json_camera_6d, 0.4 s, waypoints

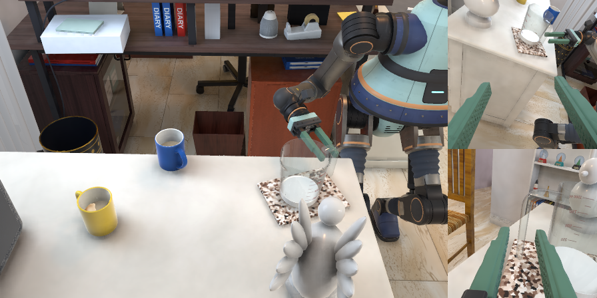R 271 14 1071, 41 71 -58, -91 23 -36, 32. L 690 7 894, -91 26 32, -13 -91 39, 80. Camera 813, 0 -75 -66
{"right": {"position": [0.271, 0.014, 1.071], "rotation": [0.118, -0.671, -0.732, -0.907, 0.228, -0.355], "gripper": 0.032}, "left": {"position": [0.690, 0.007, 0.894], "rotation": [-0.393, -0.310, -0.866, -0.130, -0.913, 0.386], "gripper": 0.080}}

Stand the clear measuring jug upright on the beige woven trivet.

{"right": {"position": [0.248, -0.045, 1.086], "rotation": [0.114, -0.675, -0.729, -0.908, 0.227, -0.353], "gripper": 0.080}, "left": {"position": [0.690, 0.007, 0.894], "rotation": [-0.393, -0.310, -0.866, -0.130, -0.913, 0.386], "gripper": 0.080}}
